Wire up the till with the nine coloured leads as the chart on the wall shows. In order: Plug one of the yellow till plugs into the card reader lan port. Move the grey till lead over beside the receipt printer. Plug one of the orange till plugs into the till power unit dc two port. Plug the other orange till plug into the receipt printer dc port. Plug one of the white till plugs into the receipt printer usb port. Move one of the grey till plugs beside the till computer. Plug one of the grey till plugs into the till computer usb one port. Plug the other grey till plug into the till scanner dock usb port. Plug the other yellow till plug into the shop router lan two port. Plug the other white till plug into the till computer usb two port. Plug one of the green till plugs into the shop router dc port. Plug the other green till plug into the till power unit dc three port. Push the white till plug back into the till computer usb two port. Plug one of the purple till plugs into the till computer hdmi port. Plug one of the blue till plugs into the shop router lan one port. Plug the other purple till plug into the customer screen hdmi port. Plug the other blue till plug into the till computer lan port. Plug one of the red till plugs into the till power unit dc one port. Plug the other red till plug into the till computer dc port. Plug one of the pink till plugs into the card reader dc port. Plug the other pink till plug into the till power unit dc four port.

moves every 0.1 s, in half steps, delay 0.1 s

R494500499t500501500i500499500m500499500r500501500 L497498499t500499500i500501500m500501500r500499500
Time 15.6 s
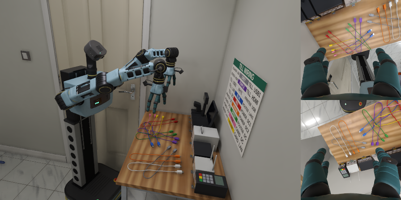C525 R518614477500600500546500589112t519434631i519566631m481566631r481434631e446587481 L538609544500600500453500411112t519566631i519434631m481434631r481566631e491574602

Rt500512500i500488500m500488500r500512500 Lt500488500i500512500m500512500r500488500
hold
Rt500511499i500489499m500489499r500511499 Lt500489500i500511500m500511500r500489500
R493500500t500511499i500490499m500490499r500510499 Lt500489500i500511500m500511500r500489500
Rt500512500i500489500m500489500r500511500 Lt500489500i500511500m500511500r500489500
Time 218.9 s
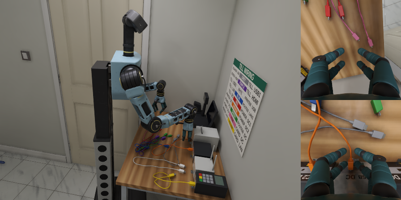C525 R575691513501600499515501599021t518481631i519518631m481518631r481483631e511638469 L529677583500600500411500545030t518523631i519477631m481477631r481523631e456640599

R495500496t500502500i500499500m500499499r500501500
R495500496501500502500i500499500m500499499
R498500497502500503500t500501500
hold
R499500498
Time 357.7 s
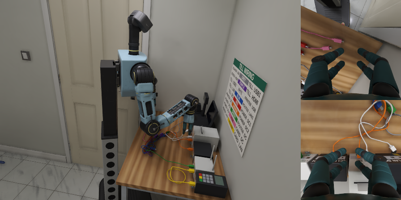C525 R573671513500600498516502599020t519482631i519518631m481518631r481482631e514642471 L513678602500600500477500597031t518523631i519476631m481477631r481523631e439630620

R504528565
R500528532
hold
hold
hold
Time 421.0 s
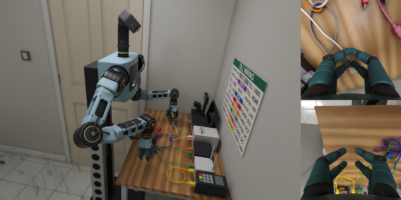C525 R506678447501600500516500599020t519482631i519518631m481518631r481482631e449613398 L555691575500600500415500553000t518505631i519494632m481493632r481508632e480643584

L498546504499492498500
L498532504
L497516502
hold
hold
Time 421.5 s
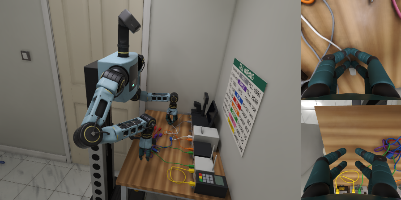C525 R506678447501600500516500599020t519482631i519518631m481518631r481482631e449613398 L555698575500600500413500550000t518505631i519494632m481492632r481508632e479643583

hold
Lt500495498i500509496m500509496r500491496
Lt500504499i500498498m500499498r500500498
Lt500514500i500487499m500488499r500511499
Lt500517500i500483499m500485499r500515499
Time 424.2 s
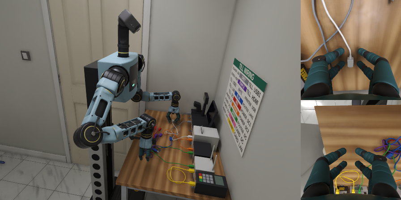C525 R506678447501600500516500599020t519482631i519518631m481518631r481482631e449613398 L559697579500600500403500523030t518523631i519477631m481477631r481523631e483643580

hold
hold
hold
Lt500495500i500505500m500505500r500495500
hold
L498498501t500495500i500505500m500505500r500495500
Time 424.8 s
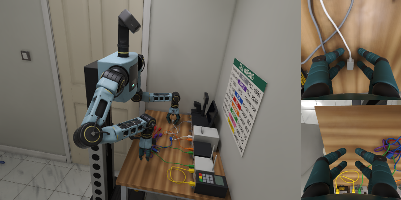C525 R506678447500600500516500599020t519482631i519518631m481518631r481482631e449613398 L559698579500600500403500522026t518521631i519479631m481479631r481521631e482643580

Lt500495500i500505500m500505500r500495500
Lt500495500i500505500m500505500r500495500
Lt500495500i500505500m500505500r500495500
Lt500495500i500505500m500505500r500495500
Lt500495500i500505500m500500499r500500499
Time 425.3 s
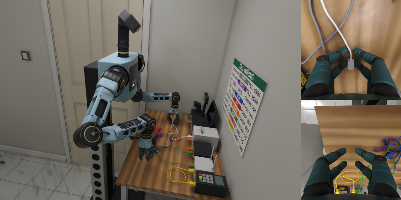C525 R506678447501600500516500599020t519482631i519518631m481518631r481482631e449613398 L559698579500600500403500523011t518513631i519486631m481485632r481515632e482643580

Lt500495500i500505500m500500499r500500499
Lt500495500i500505500
Lt500495500i500505500
Lt500494500i500506500
Lt500493499i500507499
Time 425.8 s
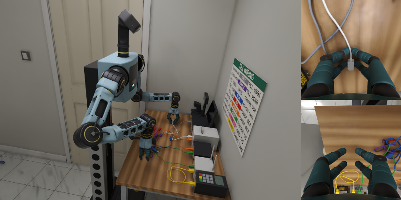C525 R506678447501600500516500599020t519482631i519518631m481518631r481482631e449613398 L559698579500600500403500523001t518508632i519490632m481484631r481516631e482643580

Lt500497499i500504499
Lt500485492i500521489m500518493r500482493
Lt500475485i500536476m500533482r500467482
Lt500468478i500544464m500541471r500459471
Lt501469478
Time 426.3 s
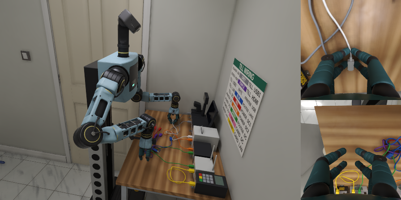C525 R506678447501600500516500599020t519482631i519518631m481518631r481482631e449613398 L559698579500600500403500523000t518506632i519492632m481487630r481513630e482643580

Li500541465
Li500540466
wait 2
L498494501
L498474501
L498454501
L497456499
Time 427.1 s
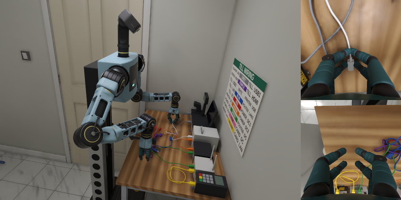C525 R506678447500600500516500599020t519482631i519518631m481518631r481482631e449613398 L559695579500600500403500523000t518505631i519495631m481487630r481513630e482643580

hold
hold
L498496501
hold
hold
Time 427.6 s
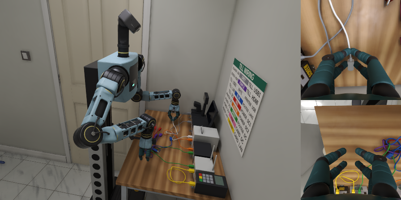C525 R506678447501600500516500599020t519482631i519518631m481518631r481482631e449613398 L559692579500600500403500523000t518505631i519495631m481487630r481513630e483643580

L503460493500516500500
L507428485500534500500
L512424472500560500500
L514448464500578500500
L518474459500590500500e533492530
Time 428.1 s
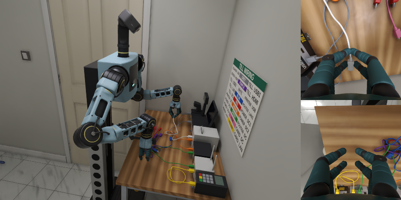C525 R506678447501600500516500599020t519482631i519518631m481518631r481482631e449613398 L561681575501600500412500548000t518505631i519495631m481487630r481513630e486642584

L519490457498596501500e534490528
L520498455498598501500
L518502456498598501500
L518502456500596500500
L524506457500596500500
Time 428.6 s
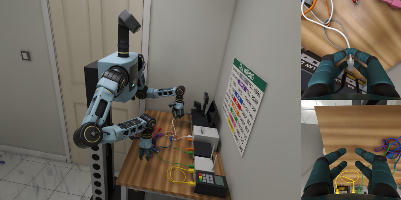C525 R506678447501600500516500599020t519482631i519518631m481518631r481482631e449613398 L565681566500600500463500593000t518505631i519495631m481487630r481513630e494640590

L535520456500592500500
L546536458498582501500t500471479
L552548469497556499500
L547548480497530499500
L532534490499512498500
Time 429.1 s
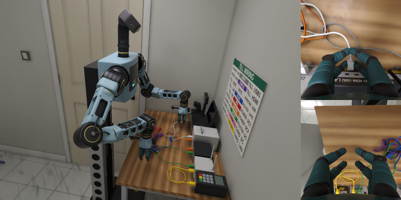C525 R506678447501600500516500599020t519482631i519518631m481518631r481482631e449613398 L574688559499600500513500599000t518505631i519495631m481487630r481513630e505637590

L515518497
hold
hold
hold
hold
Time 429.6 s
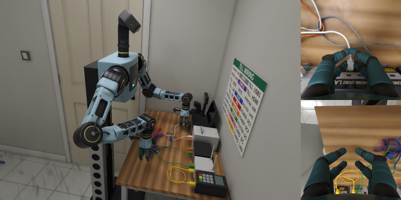C525 R506678447501600500516500599020t519482631i519518631m481518631r481482631e449612398 L576690558500600500515500599000t518505631i519495631m481487630r481513630e506636589

L507502495498500494500
L512502489498500490500
L516502489
L517500493500500493500
L515500497
hold
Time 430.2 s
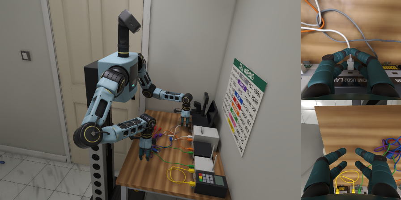C525 R506678447501600500516500599020t519482631i519518631m481518631r481482631e449612398 L579690556505600500515500599000t518505631i519495631m481487630r481513630e507636588

hold
hold
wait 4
L500498500
L503498501
L506498498
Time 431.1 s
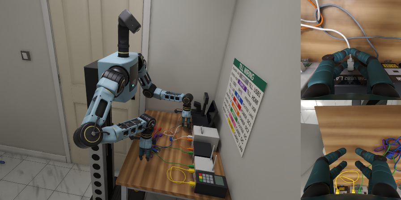C525 R506678447501600500516500599020t519482631i519518631m481518631r481482631e449612398 L580691556505600500515499599000t518505631i519495631m481487630r481513630e508636588

L509498499
L509500499
L509500499
L513498498
L516498499
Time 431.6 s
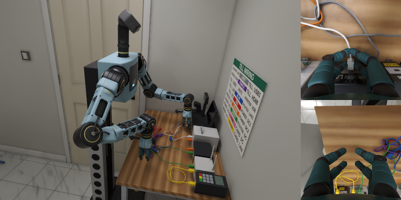C525 R506678447501600500516500599020t519482631i519518631m481518631r481482631e449613398 L582691556505600500515499599000t518505631i519495631m481487630r481513630e509636587

L519498499
L519498499
L520498498
L519500499
hold
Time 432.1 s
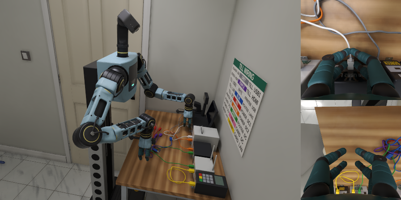C525 R506678448501600500516500599020t519482631i519518631m481518631r481482631e449613398 L583691556504600500515499599000t518504631i519495631m481487630r481513630e511635586

hold
hold
hold
L507498500499500498500t500475482i500536471m500536475r500464475
L500498500t500491492i500518487m500521489r500480489
L498498501t500511499i500492498m500499499r500502499
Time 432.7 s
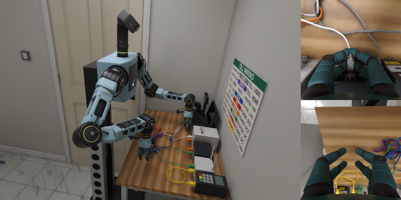C525 R506678448501600500516500599020t519482631i519518631m481518631r481482631e449613398 L583691556504600500515500599000t518506631i519495630m481486630r481513630e511635586

L498494501t500517501i500482501m500491501r500510501
L494474502501498502500t500519502i500480502m500489501r500510501
L482454498501494504500t500511501i500483501m500490501r500509501
L450444481500476507500t500503500i500494500m500496500r500504500e477514492
L418448462498454508500r500501500e454526479
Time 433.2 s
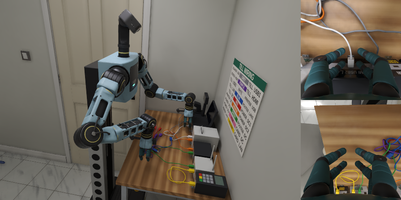C525 R506678447500600500516500599020t519482631i519518631m481518631r481482631e449612398 L581685555503600500511500599033t518524631i519475631m481476631r481524631e510636587

L391464444499432506500i500502500m500501500r500499500e428536462
L377480435498418504500
L369494427499412503500
L368500426499408503500
L367500424499408503500
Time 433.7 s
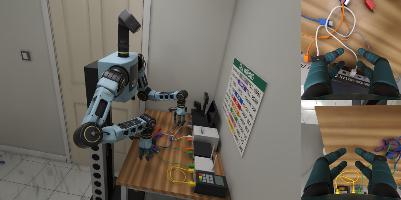C525 R506678447500600500516500599020t519482631i519518631m481518631r481482631e449612398 L560681543501600500464501593031t518524631i519477631m481477631r481523631e491643578

L368502426499408503500
L372506428498410501500
L378514433500418500500
L410528451500438500500
L442538469501462502500
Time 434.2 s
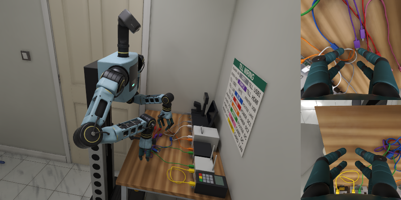C525 R506678447500600500516500599020t519482631i519518631m481518631r481482631e449613398 L534682528501600500416501554031t518524631i519477631m481477631r481523631e468643567

L474534487498482501500
hold
hold
L499502503500500500500
hold
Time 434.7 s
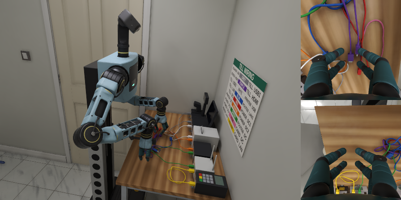C525 R506678447501600500516500599020t519482631i519518631m481518631r481482631e449613398 L529687526500600500410500544031t518524631i519477631m481477631r481523631e464642566

hold
L502502506482500510500
L505504511464500518500
L509508516448500526500
L509510520440502529500
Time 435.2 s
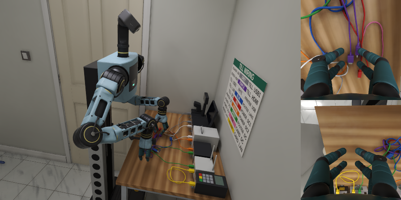C525 R506678447501600500516500599020t519482631i519518631m481518631r481482631e449613398 L529688526492599485410500544031t518524631i519477631m481477631r481523631e465642566

L509516520437502529500
L511522519439500528500
L507536514453500520500e524506496
L507542507472498512500
L510534498489494505500
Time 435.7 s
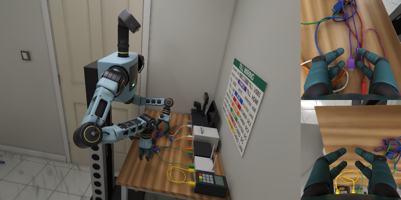C525 R506678447501600500516500599020t519482631i519518631m481518631r481482631e449613398 L531694529475583451411500545031t518524631i519477631m481477631r481523631e469643566

L519520489500488500500
L523506484503484498500
L525502483503484498500
L518500487
hold
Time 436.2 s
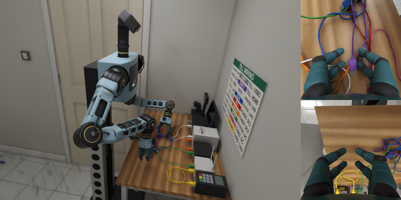C525 R506678447501600500516500599020t519482631i519518631m481518631r481482631e449613398 L536696526479583449407500537031t518524631i519477631m481477631r481523631e471643563

hold
Lt500499500
hold
hold
hold
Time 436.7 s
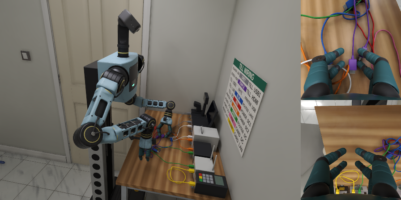C525 R506678447501600500516500599020t519482631i519518631m481518631r481482631e449613398 L536696525480584449407500536030t518523631i519477631m481477631r481523631e472643563

L499500498515494494500
L498502497529490489500
L498504494541486486500
L497506492547486484500t500502500
L497508492552488484500e490498502
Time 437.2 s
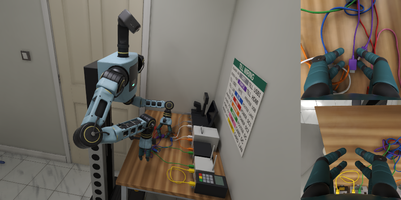C525 R506678447501600500516500599020t519482631i519518631m481518631r481482631e449613398 L536697524488593465405499530029t519522631i519477631m481477631r481523631e468643561

L499506491553492482500e501500509
L497506492550496485500
L498506494544498486500
L497504495530498491500
hold
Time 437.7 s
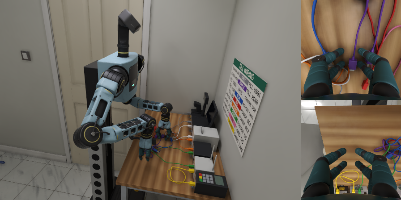C525 R506678447501600500516500599020t519482631i519518631m481518631r481482631e449613398 L536698523499600498403500526030t519523631i519477631m481477631r481523631e469643561

L498500501
hold
hold
hold
Le503502508
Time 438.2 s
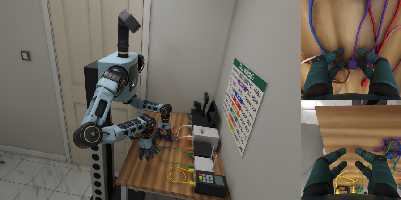C525 R506678447501600500516500599020t519482631i519518631m481518631r481482631e449613398 L536698523500600500403500525030t519523631i519477631m481477631r481523631e470642561

Le524508542
L500498500499500498500e552512578
Le576508603
Le592500609
Le602488605
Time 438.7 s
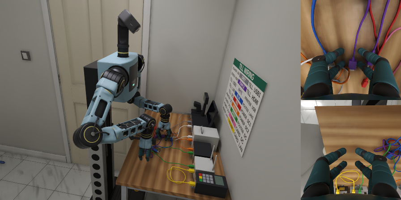C525 R506678447501600500516500599020t519482631i519518631m481518631r481482631e449613398 L536698523501600500403501526030t519523631i519477631m481477631r481523631e480644575

Le608476596
Le612464585
Le613454572
Le614446560
Le612438549
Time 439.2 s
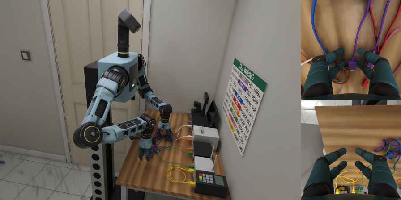C525 R506678447501600500516500599020t519482631i519518631m481518631r481482631e449613398 L536698523502600500403501526030t519523631i519477631m481477631r481523631e502637591

Le610432536
L496500505499502503500t500496500i500505500m500505500r500495500e592436524
L495500506499504503500e560456512
L493500505499506503500t500496500i500505500m500505500r500495500
L492500503499508503500t500496500i500505500m500505500r500494500
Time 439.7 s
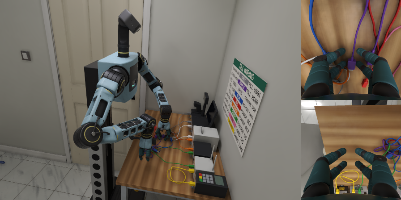C525 R506678447501600500516500599020t519482631i519518631m481518631r481482631e449613398 L536699523501600501404501528022t519520631i519481631m481481631r481519631e518627596

Lt500496500i500505500m500505500r500494500
L496500501t500496500i500505500m500501500r500499500
L497500499498502501500t500496500i500505500
Lt500496500i500505500
L495494493500504500500t500496500i500505500
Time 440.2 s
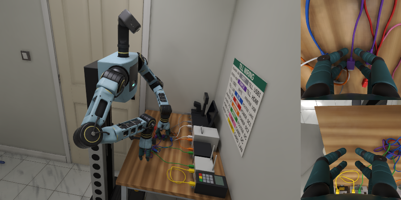C525 R506678447501600500516500599020t519482631i519518631m481518631r481482631e449613398 L535699523500600500405500530009t519513631i519488631m481482632r481518632e519627596

L494482480500508500500t500496500i500505500
L498462470500514500500t500496500i500505500
L507442468500520500500t500496500i500505500
L521426474500526500500t500495500i500505500
L530420477500530500500t500495500i500506500
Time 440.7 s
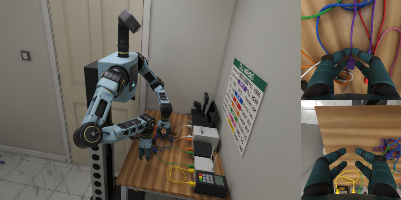C525 R506678447501600500516500599020t519482631i519518631m481518631r481482631e449613398 L536690518500600500408500540000t519509632i519493632m481482632r481518632e522625593

L538420481500532500500t500494499i500507499
L542422480500534500500t500492499i500503499
L544426482500534500500t500487494i500518491m500517494r500483494
L540432484500532500500t500477486i500534477m500533483r500467483
L531448488500526500500t500469477i500545461m500543469r500456469
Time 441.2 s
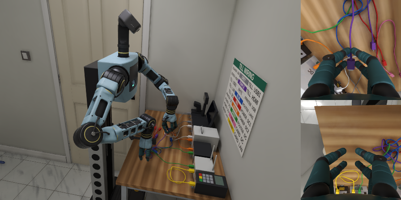C525 R506678447501600500516500599020t519482631i519518631m481518631r481482631e449613398 L545675514500600500420500561000t519506632i519493633m481485631r481516631e530620589

L517468493500516500500m500542470
Lt500471479i500543462
Lt499473481
hold
hold
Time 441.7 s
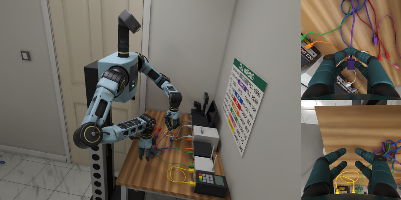C525 R506678447501600500516500599020t519482631i519518631m481518631r481482631e449612398 L547671513500600500425500566000t519503630i519494632m481485631r481515631e532618588

hold
hold
hold
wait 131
R499498506500502500500t500502500i500499500m500499500
R495500525500508500500t500503499i500495499m500496499r500503499
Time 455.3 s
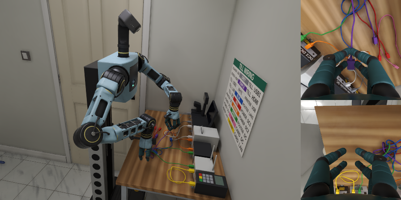C525 R506678447500600500516500599019t519482631i519518631m481518631r481482631e449613398 L547671513500600500425500566000t518503630i519494632m481485631r481515631e532618588

R493500553500518500500t500510497i500485495m500486495r500513496
R490500587500530500500t500503499i500495499m500495499r500504499
R488500613500540500500t500508497i500488495m500488496r500512496
R490502629500546500500t500496502i500506503m500505503r500495503
R493504634500550500500i500507503r500495503 L499500503
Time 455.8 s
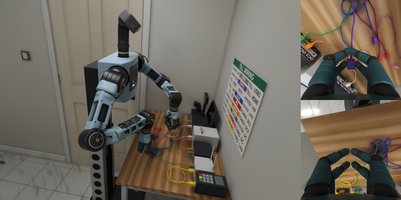C525 R505679464500600500536500593000t519490629i519507628m481507628r481492628e450628411 L547671513500600500425500566000t518503630i519494632m481485631r481515631e532618588

R497508636500550500500r500493503
R501510631500550500500m500504501
R504510614502542499500i500502500
R504510590502534499500
R503506557502522499500
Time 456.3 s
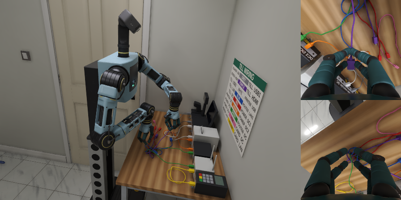C525 R505681489500600499564501576014t519485631i519515631m481515631r481485631e454641434 L547671513500600500425500566000t518503630i519494632m481485631r481515631e532618588

hold
hold
hold
hold
hold
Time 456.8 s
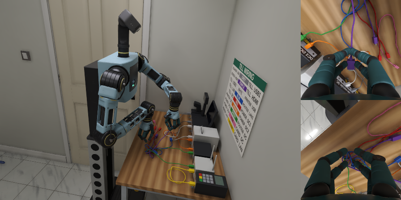C525 R505681492500600500568500573014t519485631i519515631m481515631r481485631e454642438 L547671513500600500425500566000t518503630i519494632m481485631r481515631e532618588

hold
R503504493510492510500
R507510485520484522500
R512516479527478532500
R514524478529478536500
R514534481522482528500
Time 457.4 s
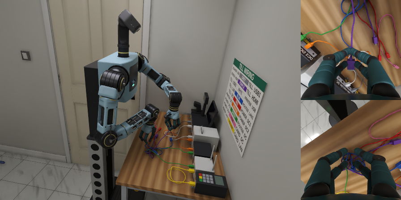C525 R507684490484598512560500580014t519485631i519515631m481515631r481485631e457642436 L547671513500600500425500566000t518503630i519494632m481485631r481515631e532618588

R513544486515490519500
R509536492
R502520496502498503500
hold
hold
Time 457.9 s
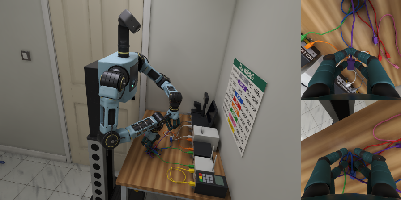C525 R508690488475595517556500583014t519485631i519515631m481515631r481485631e459641435 L547671513500600500425500566000t518503630i519494632m481485631r481515631e532618588

hold
hold
hold
hold
hold
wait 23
